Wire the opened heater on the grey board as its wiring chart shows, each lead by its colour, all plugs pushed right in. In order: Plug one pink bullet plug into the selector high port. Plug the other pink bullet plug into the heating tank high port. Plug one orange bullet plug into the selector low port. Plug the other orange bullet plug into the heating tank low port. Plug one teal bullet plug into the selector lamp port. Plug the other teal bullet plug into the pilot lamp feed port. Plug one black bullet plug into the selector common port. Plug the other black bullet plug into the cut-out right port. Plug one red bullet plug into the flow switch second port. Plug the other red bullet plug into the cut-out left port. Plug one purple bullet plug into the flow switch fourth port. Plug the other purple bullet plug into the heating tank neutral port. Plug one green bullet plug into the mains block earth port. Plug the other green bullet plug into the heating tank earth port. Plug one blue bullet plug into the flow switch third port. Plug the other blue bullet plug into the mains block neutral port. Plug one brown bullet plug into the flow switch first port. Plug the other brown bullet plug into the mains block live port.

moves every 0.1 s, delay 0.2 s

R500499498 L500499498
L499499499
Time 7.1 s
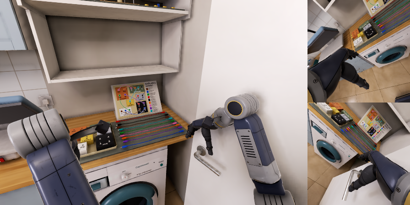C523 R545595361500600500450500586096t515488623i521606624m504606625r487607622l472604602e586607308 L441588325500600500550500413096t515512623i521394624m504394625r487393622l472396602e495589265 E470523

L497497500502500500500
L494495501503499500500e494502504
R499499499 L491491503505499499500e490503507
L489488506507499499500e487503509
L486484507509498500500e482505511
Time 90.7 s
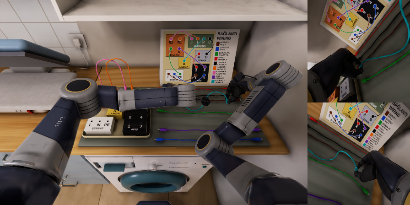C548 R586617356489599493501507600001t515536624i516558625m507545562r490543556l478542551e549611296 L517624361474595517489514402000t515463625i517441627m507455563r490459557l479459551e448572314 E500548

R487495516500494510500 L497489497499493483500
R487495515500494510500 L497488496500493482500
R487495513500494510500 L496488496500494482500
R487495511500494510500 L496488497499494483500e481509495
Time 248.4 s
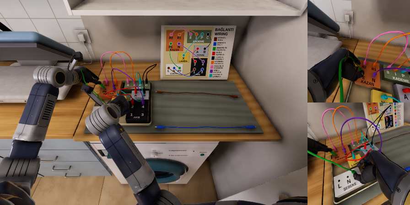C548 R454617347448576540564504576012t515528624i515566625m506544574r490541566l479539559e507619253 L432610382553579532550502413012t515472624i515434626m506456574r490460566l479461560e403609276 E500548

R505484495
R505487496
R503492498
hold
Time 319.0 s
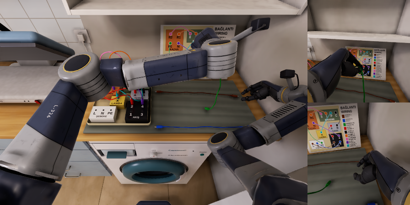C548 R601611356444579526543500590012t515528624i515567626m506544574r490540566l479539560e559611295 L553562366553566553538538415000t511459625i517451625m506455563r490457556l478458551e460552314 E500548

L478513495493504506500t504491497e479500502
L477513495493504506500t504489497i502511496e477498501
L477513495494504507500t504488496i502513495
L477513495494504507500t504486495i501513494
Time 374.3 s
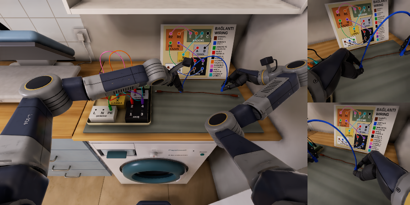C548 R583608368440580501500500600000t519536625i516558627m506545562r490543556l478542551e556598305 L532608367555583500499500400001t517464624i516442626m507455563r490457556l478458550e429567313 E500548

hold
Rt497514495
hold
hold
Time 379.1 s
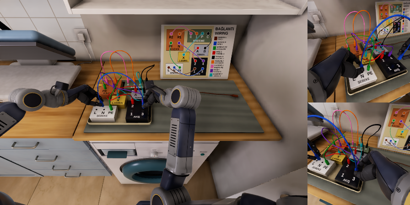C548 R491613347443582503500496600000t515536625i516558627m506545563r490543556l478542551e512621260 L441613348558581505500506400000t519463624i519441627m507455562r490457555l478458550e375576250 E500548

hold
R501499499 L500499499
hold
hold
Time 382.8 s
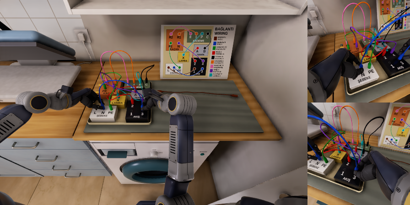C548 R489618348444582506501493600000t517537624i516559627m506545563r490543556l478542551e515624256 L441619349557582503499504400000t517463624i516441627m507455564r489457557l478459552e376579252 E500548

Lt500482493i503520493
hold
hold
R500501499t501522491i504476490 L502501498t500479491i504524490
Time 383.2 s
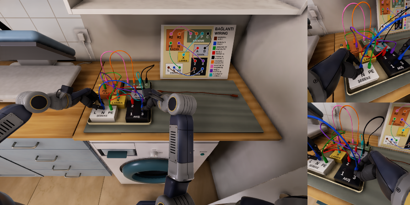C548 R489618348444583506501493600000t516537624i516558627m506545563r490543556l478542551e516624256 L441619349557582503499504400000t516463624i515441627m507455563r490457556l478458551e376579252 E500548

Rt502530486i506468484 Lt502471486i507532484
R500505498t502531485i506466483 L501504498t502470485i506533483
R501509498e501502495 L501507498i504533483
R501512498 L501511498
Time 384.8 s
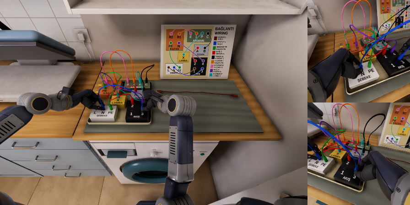C548 R489620347444583506501494600000t515537624i516557627m506545563r490543556l478542551e516624255 L441620349557582503499504400000t515462624i516441627m507455563r490457556l478458551e376579251 E500548

Le504516498
Le510533497
Le514538499
Le516537499
Le518536500
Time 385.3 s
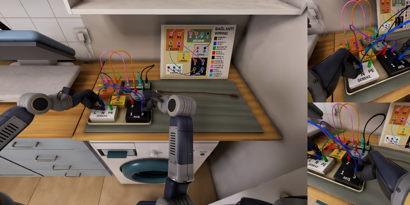C548 R489620347444583506501494600000t515537624i516557627m506545563r490543556l478542551e516625254 L441620349557582503499504400000t515462624i516441627m507455563r490457556l478458551e378586251 E500548

Le520534502
Le522533503
Le524531505
Rt503521492i504477491 Lt502480492i504523491e522525505
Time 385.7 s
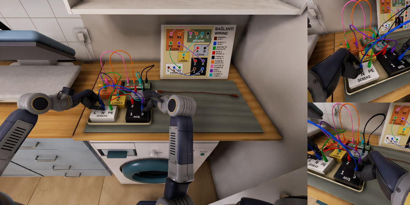C548 R489620347444583506501494600000t515537624i516557627m506545563r490543556l478542551e516625254 L441620349557582503499504400000t515462624i516441627m507455563r490457556l478458551e385601250 E500548

Rt501505499i501494499 Lt501495499i501506499
R501501499t500499500i500501500 L501500499t500501500i500499500
Rt500498500i500502500 L501500499500500500500t500502500i500498500
R501500499500500500500t500497499i500503499 Lt500503499i500497499
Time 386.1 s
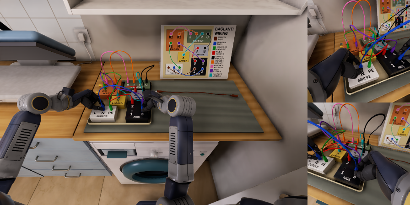C548 R489620347444583506501494600000t515537624i516558627m506545563r490543556l478542551e516625254 L441621349557582503499504400000t515462624i516441627m507455563r490457556l478458551e393611252 E500548

Rt500495500i500506499m500500501r500499501l500500501 L501500499501500500500t500505500i499495499m500500501r500500501l500500501
R503497499t500491500i499508499m500500502r500498504l500498504 L500496498t500509500i499493499m500501505r500500503l501502503
R511492500t500494500i499505499m500499507l500499503 L496488496t500506500i499496499m500501504r500501503l501503504
R522488503501501499500t500498500m500499505r500498506l500499504 L493483495t500503500m499501507r500502506l500501504
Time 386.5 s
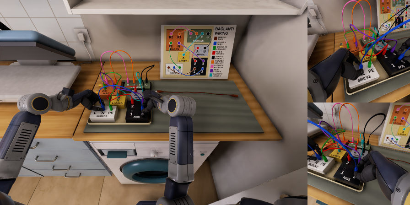C548 R489620347444583506501494600007t515532624i516563626m507545564r490543556l478542551e516625254 L441621349557582503499505400007t515467624i515436626m507455563r490457556l478458551e394612251 E500548

R534490508500501495500i500499500m500498505r500500504 L494484494i500501500m499500504r500501504l500501502
R544494512498502491500i500499500m500499504r500500504l501498504 L496485493t500500501m500499504r500500504l500500502
R548498514497503487500r500501503 L498483491m500500502r500500502l500500502
R549501514497503485500r500500502l501499503e502490528 L501477487500501501500m500500502r500500502
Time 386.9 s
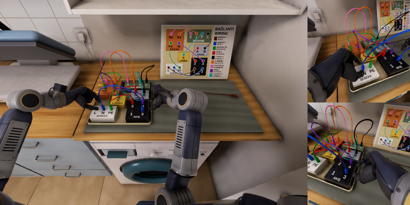C548 R501616350449586506502494600012t515528624i515567626m507543570r490541562l478541556e515623259 L438614347557582504499505400012t515472624i515433626m506456570r490459562l478460556e392610251 E500548

R550503513497503484500m500501502r500500502e505492525 L507468480501502504500m500500502r500500502l500500502
R549504513498504483500e509494522 L515462473501503507500m500500502r500500502
R549504513498504483500r500499501l500500501e511495520 L524463471502504511500m500500502
R550504512497504484500m499501501e513495520 L532468473503506513500r500501501l501500501
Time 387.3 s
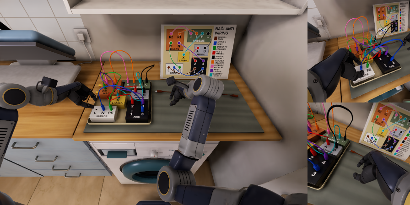C548 R521617355467594504505498600011t515528624i515566626m507542572r490541565l479539559e517619271 L439604341555584503498506400012t515472625i515434626m506456572r490459564l478460558e388605250 E500548

R550504512497504484500e514495518 L538475478503507514500
R550503512498503483500e514496516 L538482483502506514500
R550503512498503483500 L530489489502505511500
R549502512497504484500 L522493494502504508500
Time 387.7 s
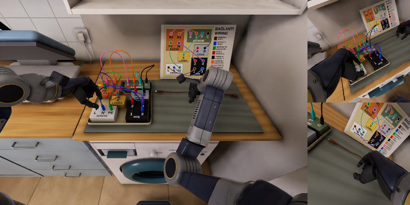C548 R547619362495600500512500599012t515528624i515566626m506544574r490540566l478539560e523616281 L453590329535594504487509401012t515472625i515434626m506456574r490460566l479461559e382592258 E500548

R549501512498504484500 L520496496501503507500
R549501512498503484500 L524498499501504508500
R549501513498503485500 L534501503502505512500e516470543
R550501514498503485500 L542504507503506515500e528462552
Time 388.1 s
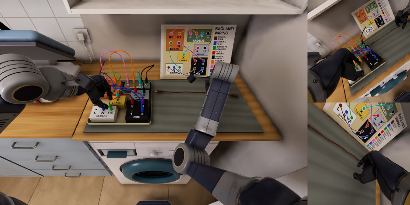C548 R570620367520598495517501599012t515528624i515566626m506544574r490540566l478539560e530615287 L463587327522597504481509402012t515472625i515434626m506456574r490460566l479461559e382580271 E500548

R550501515498503485500 L546508513504507516500e536465552
R548502515498503485500 L545512519504507516500
R543503514499503488500 L542515524503506515500
R536505513499502491500 L539517527503506513500
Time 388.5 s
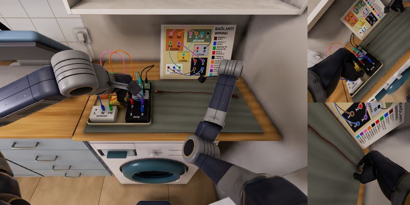C548 R592621374542590490522501598012t515528624i515566626m506544574r490540566l478539560e538612293 L480591332500600508469507405012t515472625i515434626m506456574r490460566l479460559e393565292 E500548

R525507509500501495500 L535519530503506512500
R513507505 L532521532503505511500e541496520
R505504502 L530522534503504509500e540499516
L528522535503504508500e539505513
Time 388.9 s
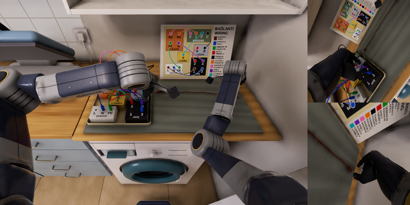C548 R607624379551585487525500597012t515528624i515566626m506544574r490540566l478539560e545610296 L496599345480597512460503409012t515472625i515434626m506456574r490460566l479460559e414559308 E500548

L525523536502504508500e538508510
L523524537502503506500e535508508
L521524539
L518524538501501501500
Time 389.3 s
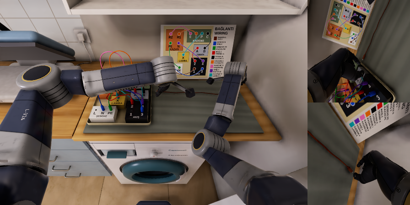C548 R608625380551585487524500597012t515528624i515566626m506544574r490540566l478539560e546610296 L507607359469594516455500411012t515472625i515434626m506456574r490460566l479460559e433560314 E500548

L514525533
L510523528
L504519519
L500514510
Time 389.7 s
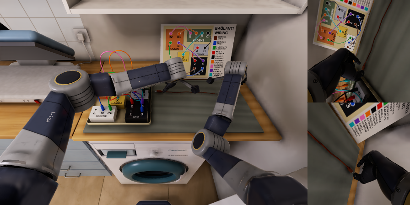C549 R608624379551585487524500597012t515528624i515566626m506544574r490540566l478539560e546610296 L516617376466592517453500411012t515472625i515434626m506456574r490460566l479460559e447565315 E500548

L498508504
hold
hold
hold
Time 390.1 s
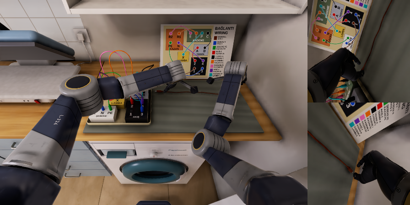C549 R608624379551585487524500597012t515528624i515566626m506544574r490540566l478539560e546610296 L518624382466592518453500412012t515472625i515434626m506456574r490460566l479460559e451568315 E500548

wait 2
R498498499 L497500499
hold
R498499498
hold
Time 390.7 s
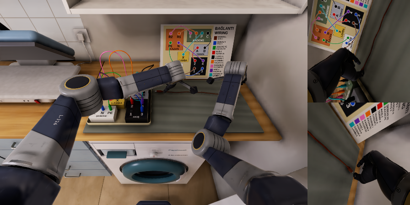C548 R607624379551585487524500597012t515528624i515566626m506544574r490540566l478539560e546610296 L517624382467592518453500412012t515472625i515434626m506456574r490460566l479460559e451569315 E500548

hold
R498505500498500494500
R497511500497499487500
R496515500496499484500
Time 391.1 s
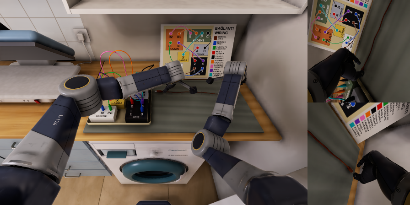C548 R607624379551585487524500597012t515528624i515566626m506544574r490540566l478539560e546610296 L517624382467593518453500412012t515472625i515434626m506456574r490460566l479460559e451569315 E500548

R496516500496500483500
R497516500497500484500
R498514499497500488500
R499508499498500493500
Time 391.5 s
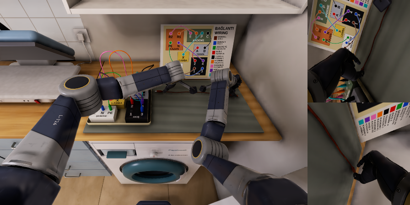C548 R607629380566573484524500597012t515528624i515566626m506544574r490540566l478539560e545615292 L517624382467593518453500412012t515472625i515434626m506456574r490460566l479460559e451569315 E500548

hold
hold
Ri500499500
Rt501504500i501495500
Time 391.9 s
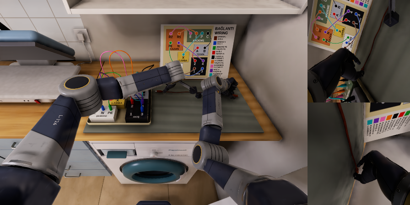C548 R607633380577561481524500597012t515528624i515566626m506544574r490540566l478539560e546617290 L517624382467593518453500412012t515472625i515434626m506456574r490460566l479460559e451569315 E500548

hold
Rt501505500i501494500
R500501498500500501500t501505500i501493500
Rt500505500i501492499
Rt500505500i501491499
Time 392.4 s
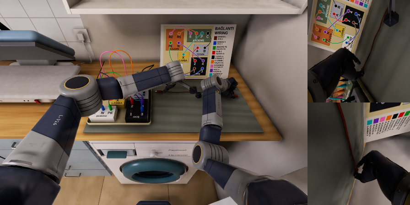C548 R607633380577561481524500597008t515531624i515564626m506544574r490540566l478539560e546616290 L517624382467593518453500412012t515472625i515434626m506456574r490460566l479460559e451569315 E500548

Rt500505500i501490499
Rt500501500i501493499
Rt501510496i502487495m500500499r500500499l501500499
Rt502519492i504478490m501500497r500500497l501500497
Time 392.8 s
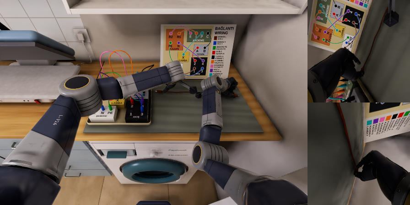C548 R607633380577561482523499597002t515535625i515560627m506544574r490540566l478539560e546617290 L517624382467593518453500412012t515472625i515434626m506456574r490460566l479460559e451569315 E500548

Rt503526488i505472486
R500499496t503524489i505473487m500500497r500500497
R499496493t503524490i505472487m500500497r500500497l501500497
R497494486501501505500m500500497e493502496
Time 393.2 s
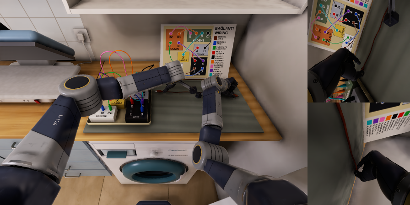C548 R607633380577561482523499597000t515537624i516558626m507544571r490540563l479539557e546617289 L517624382467593518453500412012t515472625i515434626m506456574r490460566l479460559e451569315 E500548

R495493478503502508500t502517494i502480492m500500497r500500497
R493492467504503511500t502511497i501487495m500500497r500500497l500500498 L499499498
R493491459504504514500t502512496i503486495m500500497l500500498
R494490456504504516500t502516495i503483494m500500497r500501497
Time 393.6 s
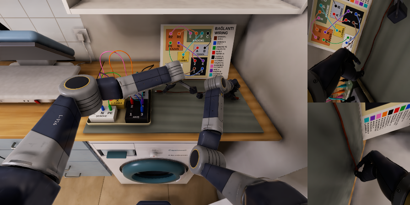C549 R605631373571568482525499597000t515536624i516558626m506544568r490540560l479539554e543619286 L517624382467593518453500412012t515472625i515434626m506456574r490460566l479460559e451569314 E500548

R493489455505504516500t502519493i503481493m500500497l500501498
R492489456505504516500t502521492i503479491m500500497
R491488457504504516500t502523490i504476489m500501498r499501499
R489488458504504516500t503526489i505474488r499502499l500501499
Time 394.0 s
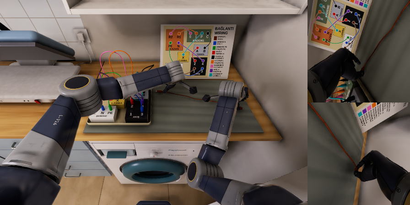C548 R601628354552584485531498595000t516536624i516558626m506544564r490540557l479540552e541624278 L517624382467592518453500412012t515472625i515434626m506456574r490460566l479460559e451569315 E500548

R488490461504504516500
R490493469503504513500l500501500
R493495478502503509500r500501499l500501500
R496497488501502505500
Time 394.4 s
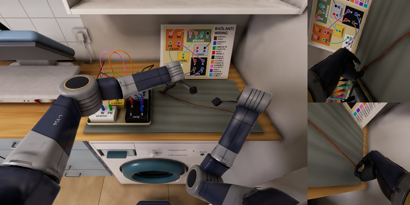C548 R596624337531595489537499593000t515536624i516557626m506545563r490542556l478541551e540627273 L517624382467593518453500412012t515472625i515434626m506456574r490460566l479460559e451569315 E500548

Rt503522491i504478490
R500499499500500501500t502515495i502485495
Rt502512496i502488496
R499499499
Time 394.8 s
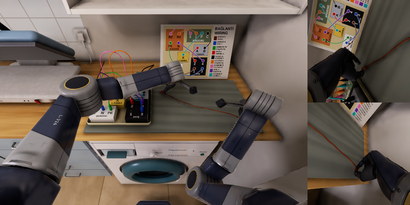C548 R594623333525596490539500592000t515536624i516557626m507545563r490543556l478542551e540628272 L517624382467593518453500412012t515472625i515434626m506456574r490460566l479460559e451569315 E500548

R499499499
hold
hold
L499501500502502502500
L498504501504504506500
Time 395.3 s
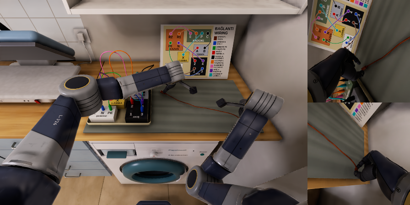C548 R594623333524597490538500592001t516536624i516558626m507545563r490543556l478542551e540628272 L517624382467593518453500412012t515472625i515434626m506456574r490460566l479460559e451569315 E500548

L498506501506505510500
L498507502507506512500
L498509501507506512500
L498510501508505512500
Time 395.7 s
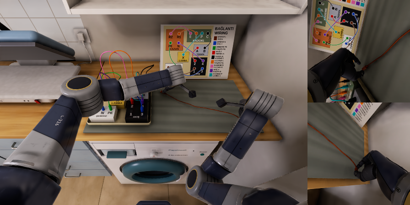C548 R594623333524597490538500592001t516536624i516558626m507545563r490543556l478542551e540627272 L516626383460588525449501414012t515472625i515434626m506456574r490460566l479460559e452569315 E500548

L499511500508503513500
L499512499509501513500
L501511497509500511500
L501510497507500510500
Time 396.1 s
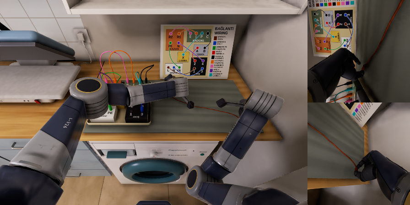C548 R594623333524597490538500592001t516536624i516558626m507545563r490543556l478542551e540628272 L515630385446575538443500418012t515472625i515434626m506456574r490460566l479460559e457571314 E500548

L500506498504500507500
L499502499502500502500
hold
Li500501500
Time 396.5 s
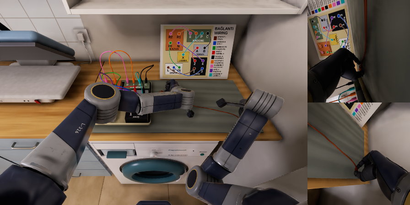C548 R594623333524597490538500592001t516536624i516558626m507545563r490543556l478542551e540628272 L515633384436562545443500418012t514472625i515434626m506456574r490460566l479460559e464574312 E500548

Lt501498500i500503500
Lt501494500i501506500
Li501507500
Lt501493499i501508499
Lt501494499i501509499
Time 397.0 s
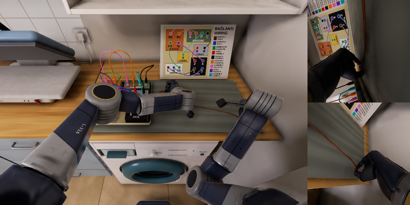C548 R594623333524597490538500592001t516536624i516558626m507545563r490543556l478542551e540628272 L515633385436561546442500418012t514472625i515435626m506456574r490460566l479460559e464574312 E500548

Lt500494500i501509499
Rt500512496 Lt500496500i501509499
Lt500499499i501507498
Lt502490496i503517494m500500498r500500498l500500499
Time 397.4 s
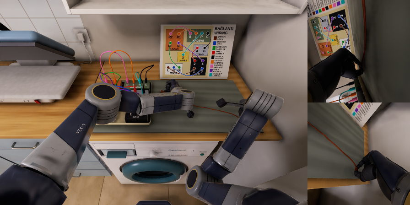C548 R594623333524597490538500592001t516536624i516558626m507545563r490543556l478542551e540628272 L516633385436561546442501418003t515465624i515438627m506456574r490460566l479460559e464574312 E500548

Lt503480491i505525489m500500497r500500497l500500497
Lt503476490i505528487
R495498502501500501500 L496494496498500499500m500500497r500500497
R489497505501500503500e493496505 L495484492497500497500t503476490m500500497r500500497l501499498
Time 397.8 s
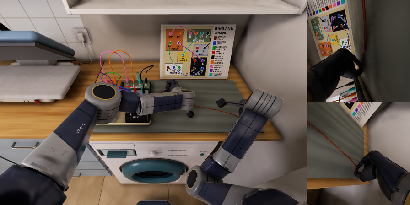C548 R594623333524597490538500592001t515536624i516558626m507545563r490543556l478542551e540627272 L515633385436561546442501418000t515463624i516441626m506456572r490460565l479460558e464574312 E500548

R486496506501500503500e492495507 L494471488496499493500t502480492i503522490m500500497l501499498
R486495506502500503500 L493462482493498488500t502486495i501516494m500500497r500500497l501499498e469478506
R487494506502500504500 L492459478491498485500t503483494i501519493m500500497l500500498e466478505
R488493505502500504500 L492458478490498484500t505481493i499521491m500500497r500499497l500500498e465482502
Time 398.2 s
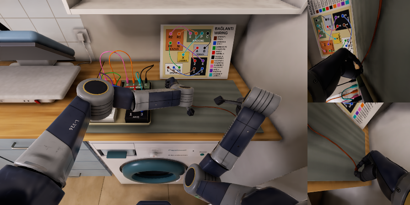C548 R591622335521597491539500592001t515536624i516558626m507545563r490543556l478542551e538626274 L514627382439566544442501418000t515463624i518442626m506456569r490460561l479460555e458570314 E500548

R487491507502500505500 L493459479490498483500t506478491i503524490m500500497l500500498e469484501
R484489509503501507500 L493460481490498484500t506475490i501526488m500500497r500499498l500499498
R480484511504501509500 L493463483490498484500t508476490i498526487m500499498r500499498
R476479512505500511500 L492464485490498484500t510476490
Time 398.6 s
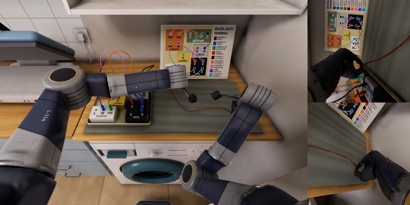C548 R585619338514599494539500592001t515536624i516558626m507545563r490543556l478542551e536624277 L512610372456584532445503417000t513463624i523443626m506456565r490459558l479459553e443561315 E500548

R473477513506500512500 L491465488490498484500i504526488m500499499r500499499
R473476512506501513500 L490467490490498484500e478497495
R473475511506501513500 L490469493491499484500t504475489i505524489r499499499e478498494
R472475510506501513500 L489471496491499484500t501478491i504522491r499499499e482502495
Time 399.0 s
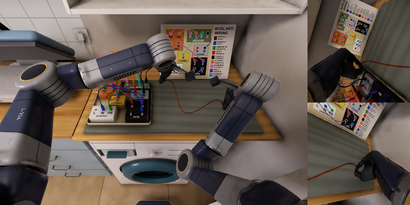C548 R576612343501600500539499592001t515536624i516558626m507545563r490543556l478542551e532618284 L510596366475595519448503415000t515464624i516443626m506455563r490458557l478459551e432559314 E500548

R471475508505500513500 L487473498490498484500t500480492i504519492
R471475506506500513500 L486474500490498484500t498488496i502512496r500499499l500499499
R471476503506501513500 L484477503491498484500t498489496
R471476501506501514500 L483478505491498484500i499514495
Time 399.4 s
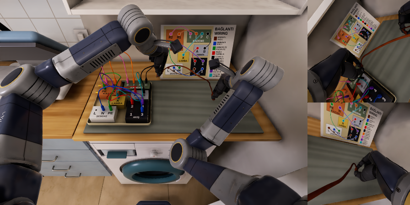C548 R563602349481598509541499591001t515536624i516558626m507545563r490543556l478542551e526610290 L506583363499600505450504413000t519464624i516443626m506455562r490458556l478458551e423560311 E500548

R472477499506501514500 L481480507491498484500i501513495
R472477496506500513500 L480481509491499484500t501488496e489506495
R473477494505500512500 L479483510491499484500
R476479492504501511500e481488497 L478483510491498484500
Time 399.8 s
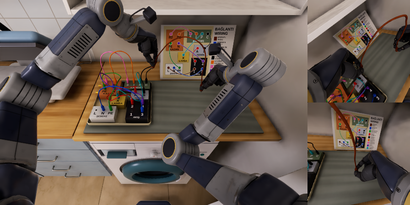C548 R547590351459589519542500591001t515536624i516558626m507545563r490543556l478542551e519605291 L499572365527596489454503411001t517464624i516442626m507455562r490457555l478457550e417564309 E500548

R481482493503500508500 L481485507491498485500
R487485495502500504500 L486486504492499487500
R493490497501500502500 L493490501495500492500
hold
